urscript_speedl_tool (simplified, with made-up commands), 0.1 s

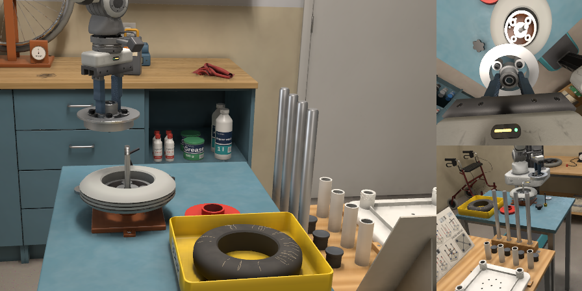R -228 314 1248, 0 100 0, -56 0 -83, 38. Base. Camera 534, 1 30 95, 100 -4 0

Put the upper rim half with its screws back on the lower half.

speedl(in_tool([0.228, 0.115, -0.004, 0.00, 0.00, 0.00]), a=5)
rq_move(195)
set_base([0.000, 0.000, 0.00])
